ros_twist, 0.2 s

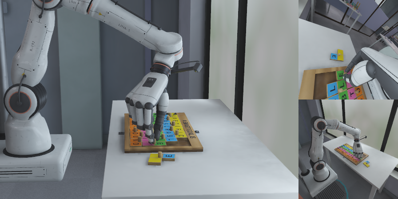R 474 -163 41, 3 3 -100, -61 -79 -4, 0, tips 21 51 176, 23 79 178, 9 63 92, -15 60 82, -31 59 74. Base. Camera 384 -1474 448, 6 97 -22, 100 -6 0

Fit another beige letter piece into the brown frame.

twist: {linear: {x: 0.000, y: 0.000, z: 0.000}, angular: {x: 0.00, y: 0.00, z: 0.00}}
gripper: {position: 0.003}
thumb: {thumb_x: -0.005, thumb_y: -0.048, thumb_z: 0.010}
index: {index_x: -0.007, index_y: 0.047, index_z: 0.011}
middle: {middle_x: 0.000, middle_y: 0.000, middle_z: 0.000}
ring: {ring_x: 0.000, ring_y: 0.000, ring_z: 0.000}
little: {little_x: 0.000, little_y: 0.000, little_z: 0.000}
cmd_vel: {linear: {x: 0.000, y: 0.000}, angular: {z: 0.00}}
